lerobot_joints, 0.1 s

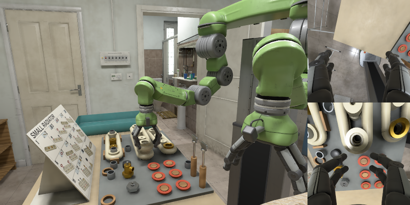R joints 4 -27 74 61 127 138 -33, 455 -227 110, 0 0 -100, -91 42 0, 55, tips 18 -36 147, 18 35 147, -18 35 147, -18 -36 147. L joints 8 -27 96 48 68 -158 150, 460 253 211, 0 0 -100, 0 -100 0, 126, tips 18 74 147, 18 -74 147, -18 -74 147, -18 74 147. Torso joints 832. Base. Camera 849 405 458, -55 -81 -21, -82 57 -2
{"right_j1.pos": 4.4, "right_j2.pos": -26.5, "right_j3.pos": 74.0, "right_j4.pos": 60.9, "right_j5.pos": 127.0, "right_j6.pos": 138.3, "right_j7.pos": -32.7, "right_grip.pos": 44, "right_thumb_x.pos": 18.1, "right_thumb_y.pos": -35.7, "right_thumb_z.pos": 146.6, "right_index_x.pos": 18.4, "right_index_y.pos": 35.5, "right_index_z.pos": 146.5, "right_middle_x.pos": -18.4, "right_middle_y.pos": 35.4, "right_middle_z.pos": 146.9, "right_ring_x.pos": -18.4, "right_ring_y.pos": -35.8, "right_ring_z.pos": 146.9, "left_j1.pos": 8.2, "left_j2.pos": -27.0, "left_j3.pos": 95.5, "left_j4.pos": 47.8, "left_j5.pos": 68.3, "left_j6.pos": -157.6, "left_j7.pos": 150.1, "left_grip.pos": 100, "left_thumb_x.pos": 18.4, "left_thumb_y.pos": 74.0, "left_thumb_z.pos": 146.6, "left_index_x.pos": 18.4, "left_index_y.pos": -74.1, "left_index_z.pos": 146.5, "left_middle_x.pos": -18.4, "left_middle_y.pos": -74.1, "left_middle_z.pos": 146.5, "left_ring_x.pos": -18.4, "left_ring_y.pos": 74.1, "left_ring_z.pos": 146.5, "t1.pos": 831.6, "forward.pos": 0.0, "left.pos": 0.0, "turn_left.pos": 0.0}

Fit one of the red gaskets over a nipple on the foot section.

{"right_j1.pos": -1.5, "right_j2.pos": -25.1, "right_j3.pos": 67.0, "right_j4.pos": 63.3, "right_j5.pos": 131.1, "right_j6.pos": 133.0, "right_j7.pos": -25.9, "right_grip.pos": 44, "right_thumb_x.pos": 18.1, "right_thumb_y.pos": -35.9, "right_thumb_z.pos": 146.7, "right_index_x.pos": 18.4, "right_index_y.pos": 35.5, "right_index_z.pos": 146.4, "right_middle_x.pos": -18.4, "right_middle_y.pos": 35.8, "right_middle_z.pos": 146.8, "right_ring_x.pos": -18.4, "right_ring_y.pos": -36.0, "right_ring_z.pos": 146.8, "left_j1.pos": 8.2, "left_j2.pos": -27.0, "left_j3.pos": 95.5, "left_j4.pos": 47.9, "left_j5.pos": 68.3, "left_j6.pos": -157.5, "left_j7.pos": 150.1, "left_grip.pos": 100, "left_thumb_x.pos": 18.4, "left_thumb_y.pos": 74.0, "left_thumb_z.pos": 146.6, "left_index_x.pos": 18.4, "left_index_y.pos": -74.1, "left_index_z.pos": 146.5, "left_middle_x.pos": -18.4, "left_middle_y.pos": -74.1, "left_middle_z.pos": 146.5, "left_ring_x.pos": -18.4, "left_ring_y.pos": 74.1, "left_ring_z.pos": 146.5, "t1.pos": 831.6, "forward.pos": -0.2, "left.pos": -0.2, "turn_left.pos": 0.0}
